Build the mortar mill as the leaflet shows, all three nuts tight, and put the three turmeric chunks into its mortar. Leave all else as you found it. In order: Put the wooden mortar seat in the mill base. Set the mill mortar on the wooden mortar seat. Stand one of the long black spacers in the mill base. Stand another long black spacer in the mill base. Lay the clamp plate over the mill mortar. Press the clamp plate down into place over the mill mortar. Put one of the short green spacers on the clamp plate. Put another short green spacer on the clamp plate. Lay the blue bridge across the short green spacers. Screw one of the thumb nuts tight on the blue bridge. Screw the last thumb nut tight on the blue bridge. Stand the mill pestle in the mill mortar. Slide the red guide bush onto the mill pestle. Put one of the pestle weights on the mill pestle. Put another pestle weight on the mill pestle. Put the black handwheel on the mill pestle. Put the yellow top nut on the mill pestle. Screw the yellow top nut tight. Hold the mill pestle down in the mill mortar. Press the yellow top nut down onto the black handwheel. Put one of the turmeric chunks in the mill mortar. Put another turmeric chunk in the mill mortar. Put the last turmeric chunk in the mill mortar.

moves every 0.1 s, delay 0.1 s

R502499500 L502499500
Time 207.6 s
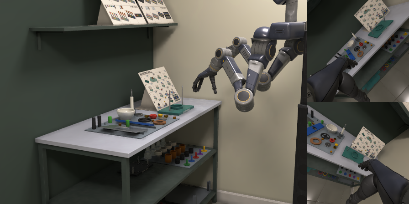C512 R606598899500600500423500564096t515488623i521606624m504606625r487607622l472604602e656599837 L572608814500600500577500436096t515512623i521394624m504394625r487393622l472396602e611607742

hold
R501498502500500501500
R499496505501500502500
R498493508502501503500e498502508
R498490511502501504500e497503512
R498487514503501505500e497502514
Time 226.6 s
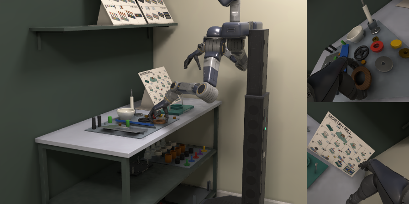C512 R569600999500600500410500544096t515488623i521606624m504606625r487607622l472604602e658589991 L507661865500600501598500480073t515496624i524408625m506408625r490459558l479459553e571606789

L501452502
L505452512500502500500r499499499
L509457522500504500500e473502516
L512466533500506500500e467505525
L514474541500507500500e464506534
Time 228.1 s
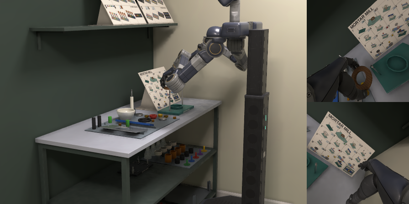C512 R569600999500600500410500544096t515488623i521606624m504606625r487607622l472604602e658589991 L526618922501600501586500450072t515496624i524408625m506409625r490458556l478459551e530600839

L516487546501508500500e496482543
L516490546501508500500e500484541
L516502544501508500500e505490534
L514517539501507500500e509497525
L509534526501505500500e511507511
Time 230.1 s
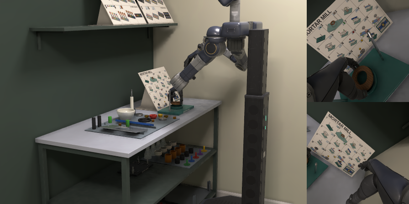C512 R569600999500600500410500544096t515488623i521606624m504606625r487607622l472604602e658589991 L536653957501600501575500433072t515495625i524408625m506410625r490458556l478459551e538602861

L499507497
hold
hold
hold
L500500499t501491500i500506500m500503500
L500501499t500501500i500501500m500501500
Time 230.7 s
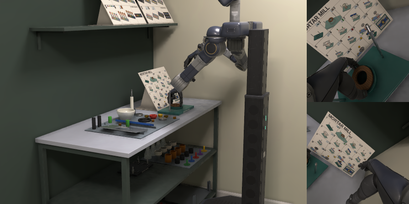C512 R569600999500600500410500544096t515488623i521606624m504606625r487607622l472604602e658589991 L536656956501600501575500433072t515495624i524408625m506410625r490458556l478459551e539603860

Lt500501500i500498500m500498500
Lt500502500i500497500m500497500
Lt500503500i500496500m500495500
L501498499t500508500i500493500m500491500r500501502l500501501
L501486499t500509500m500487500r501503503l501503503
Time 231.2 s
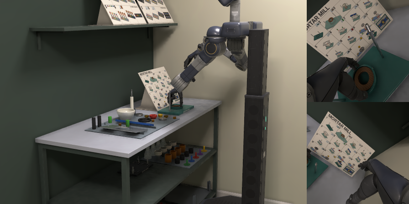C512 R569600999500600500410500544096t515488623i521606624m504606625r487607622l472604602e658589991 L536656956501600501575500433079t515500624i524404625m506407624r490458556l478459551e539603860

L500472499i499496500m500491500r500501506l501502505
L500459498m500497501r500501504e488487504
L500451497m500501501r500500503e486483506
L495448495m500502500r500500502l500499503e486482505
L488451491r500500502l500500504e486483501
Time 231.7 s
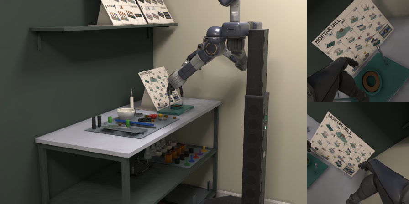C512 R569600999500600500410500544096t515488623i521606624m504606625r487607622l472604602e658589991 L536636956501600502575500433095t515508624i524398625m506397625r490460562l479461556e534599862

L478460483500499500500r500500502l500500502e485487491
L468470475r500500502l500500501e486491481
L462481470500498499500r500500502l500500501e488495474
L459489469500498500500
L458493469499498500500
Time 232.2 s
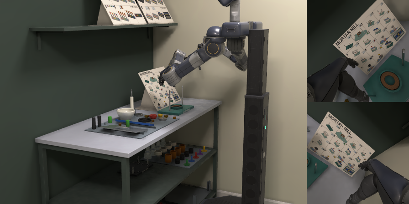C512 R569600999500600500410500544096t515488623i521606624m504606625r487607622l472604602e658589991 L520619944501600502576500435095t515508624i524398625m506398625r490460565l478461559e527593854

L459494469499498500500
L459495468500498500500e496498471
L458495468500498500500e496497472
L458495468500498501500e497496476
L458495468500498501500e498496478
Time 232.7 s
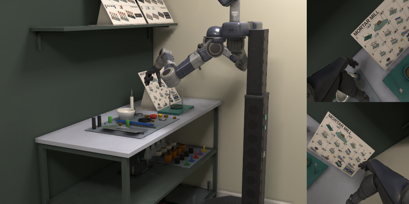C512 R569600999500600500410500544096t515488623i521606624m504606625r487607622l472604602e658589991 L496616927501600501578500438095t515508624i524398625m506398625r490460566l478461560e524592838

L458495468500498500500e498495480
L458495468500498500500e498494483
L459495468500498500500e498493485
L459496468500498500500e497492487
L459501469500498501500e498494489
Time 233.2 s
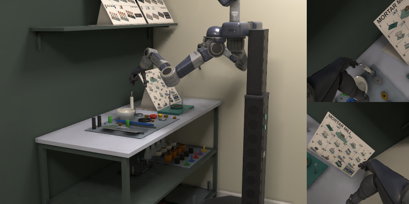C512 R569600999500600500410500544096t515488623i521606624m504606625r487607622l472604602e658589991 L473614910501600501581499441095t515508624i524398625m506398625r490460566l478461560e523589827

L460508470500497501500e500497492
L467522474e503503495
L476536481e506509498
L486546489500499501500e509514501
L495548495
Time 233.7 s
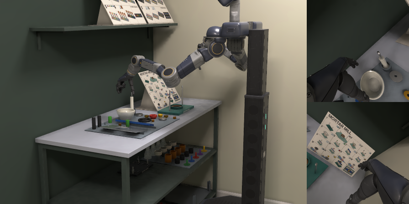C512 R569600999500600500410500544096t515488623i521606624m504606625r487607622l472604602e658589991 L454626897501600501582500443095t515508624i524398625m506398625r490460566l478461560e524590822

L501544498
L502537499
L501525500
L501515500
L501507499
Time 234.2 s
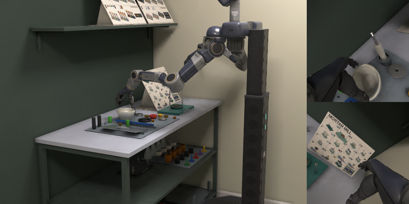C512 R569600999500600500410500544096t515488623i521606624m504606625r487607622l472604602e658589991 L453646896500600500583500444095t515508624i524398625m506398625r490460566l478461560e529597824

L501503499
hold
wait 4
Lt500504499i500496499m500498500r500500501
Lt499513495i499486493m500490496r499498515l501502505
Lt498521490i498479488m499485493r497476541l499493529
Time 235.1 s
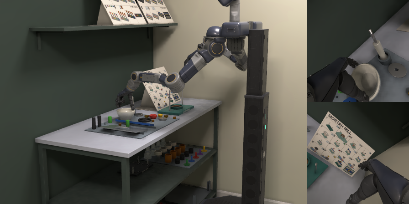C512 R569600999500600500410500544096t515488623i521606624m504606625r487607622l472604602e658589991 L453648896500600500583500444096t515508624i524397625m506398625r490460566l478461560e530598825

Lt501523485i498478485m498477486r494435545l495459545
Lt501517486i498488490m498484489r497414523l489421524
Lt500509491i499492493m499489492r500433499l489424497
Lt500503496m500494495r503473492l495456482
Lr502490494l502487489
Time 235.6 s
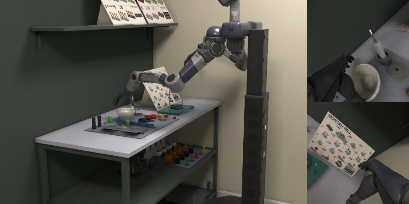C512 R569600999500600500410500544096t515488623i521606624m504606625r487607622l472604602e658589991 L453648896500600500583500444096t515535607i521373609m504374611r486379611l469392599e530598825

L501500499t500497504i500504504m500503504r500502503l504501502
L501505500t500489509i500510509m500510509r500502503l503502502
L502510500t500495505i500502501m499500500l501501501
L502512500t500499501i500504503m500503502r500503502l501502502
L501512499t500499501i500504503m500504503r500505503
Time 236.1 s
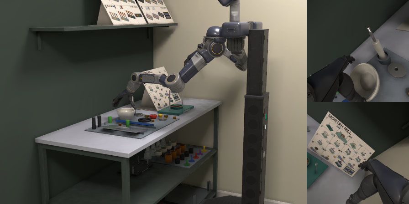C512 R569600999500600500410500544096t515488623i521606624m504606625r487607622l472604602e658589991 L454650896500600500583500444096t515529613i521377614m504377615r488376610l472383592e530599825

L500511499t500498501i500505504m500505504r500504503l500501501
L500509499t500496502m500504503
L501506499500500500500t500498501i500502501m500501500
L501504499t500496502i500504502m500502501
Lt500499500i501500500m500500501
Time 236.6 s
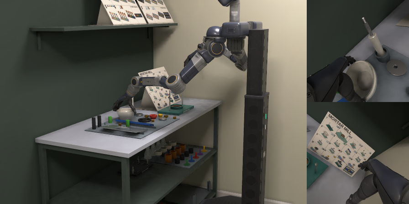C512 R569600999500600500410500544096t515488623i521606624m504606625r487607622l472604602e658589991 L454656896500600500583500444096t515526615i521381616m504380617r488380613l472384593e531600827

Lt500498501i500501501m500501501
Lt500501500i500498499m500499500
L501499499
Lt500499501i500505503m500505503r500504503l500505504
L501500499t500495503r500505503
Lm500506504r500505503l500505504
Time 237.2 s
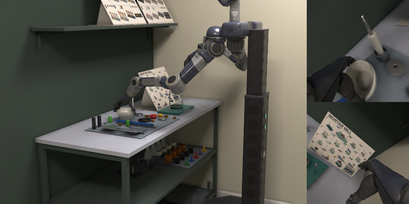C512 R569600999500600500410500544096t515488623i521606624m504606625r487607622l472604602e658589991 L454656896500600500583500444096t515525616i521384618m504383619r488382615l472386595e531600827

Li500500499m500505503r500505503l500505504
Lt500502499m500505503r500504503l500505504
Lm500505503r500504503
Li500498499m500505503r500505503l500506504
Lt500500499i500497499m500501500r500503501l500504502
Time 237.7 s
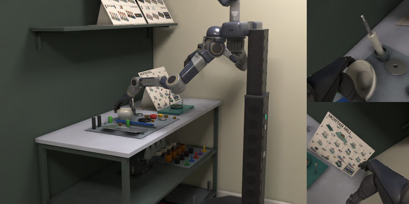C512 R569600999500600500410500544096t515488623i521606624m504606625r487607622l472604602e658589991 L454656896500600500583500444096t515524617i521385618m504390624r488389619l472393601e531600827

Lt500490504i500502501m500503500l500499500
Lt500480507i500509503m500506500
Lt501473508i499513505m500508501
Lm500510501
L500499500t501476504i499513505m500514502r500502501l500501500
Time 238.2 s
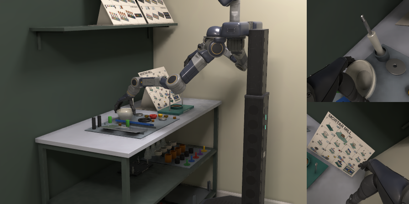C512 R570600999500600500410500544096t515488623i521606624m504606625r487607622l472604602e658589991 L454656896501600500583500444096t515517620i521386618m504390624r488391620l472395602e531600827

Lt500477504i499515505
L500499500t499478504m501516503r500503502
Li500517506r500504501
Lt497479503r500504501
L501497499
L501488499e496495496
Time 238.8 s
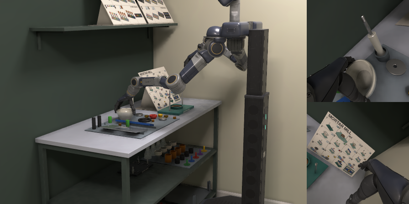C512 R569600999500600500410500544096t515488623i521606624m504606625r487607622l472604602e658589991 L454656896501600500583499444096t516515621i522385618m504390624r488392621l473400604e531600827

L500475499
L500460499t496481503m501518502l499496498
L501449499
L501445499
L501445500e485479497
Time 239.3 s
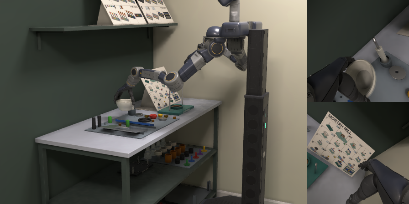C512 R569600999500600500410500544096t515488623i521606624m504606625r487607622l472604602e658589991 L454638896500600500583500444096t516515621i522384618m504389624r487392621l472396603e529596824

L502446500e485477498
L504448502t495481502i498518506r501504501e486477500
L512452508500502500500
L522458515500504500500
L533470522500505500500
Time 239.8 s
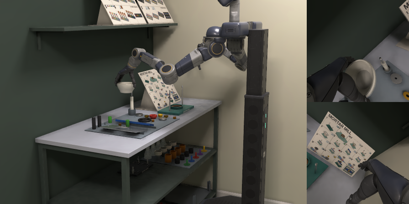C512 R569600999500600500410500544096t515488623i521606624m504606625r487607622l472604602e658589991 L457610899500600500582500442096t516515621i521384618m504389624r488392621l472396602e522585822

L539482526500506500500t495483502i499519506
L542493528500506499500e498500511
L542499529500506499500e499501512
L542501529500507500500e500504515
L542501528500507500500t494484502i498519506m502519502e500504516
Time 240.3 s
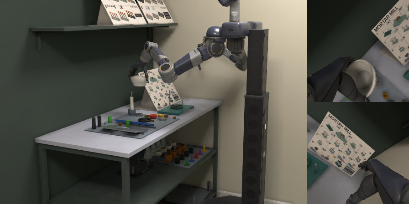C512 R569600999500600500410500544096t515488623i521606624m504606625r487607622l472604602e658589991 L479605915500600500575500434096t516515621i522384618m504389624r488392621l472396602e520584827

L543502528500506500500e499502518
L543501529500506499500e499501521
L543501529500507499500e500501523
L542501529500507500500e501500524
L542501528500507500500e501499525
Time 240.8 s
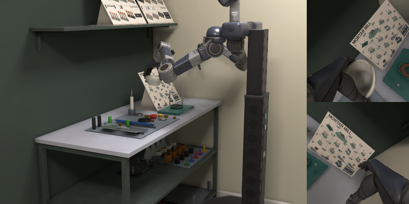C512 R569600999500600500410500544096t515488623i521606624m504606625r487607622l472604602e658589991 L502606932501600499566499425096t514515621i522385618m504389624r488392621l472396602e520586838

L542501528500506500500t497484502i498519506e502498527
L542501528501506500500e503498528
L542502528501507500500e505498529
L540508527500507500500e507501528
L537516525500506500500e510505525
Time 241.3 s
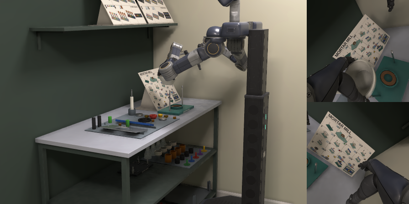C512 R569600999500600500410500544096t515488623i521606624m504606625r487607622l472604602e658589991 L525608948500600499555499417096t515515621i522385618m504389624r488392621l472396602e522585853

L531529519501504499500e512511516
L522539513501503499500t498484502i498520506r501505502e513516507
L512545506e512518500
L505546501
L501541499r501506502
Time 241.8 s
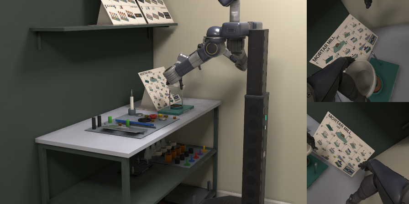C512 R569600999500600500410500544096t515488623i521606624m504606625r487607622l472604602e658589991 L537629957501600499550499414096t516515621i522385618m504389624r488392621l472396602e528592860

L501533498
L501522498
L501513498t496484502m501519502r501507502
L500506499
L500501498500500501500
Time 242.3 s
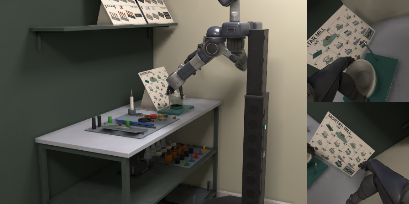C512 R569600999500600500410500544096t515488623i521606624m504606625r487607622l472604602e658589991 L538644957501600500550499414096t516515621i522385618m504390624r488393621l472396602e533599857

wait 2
L500498499
Lt495483502
L501499499
L500504498500500499500
L499509498e500500499
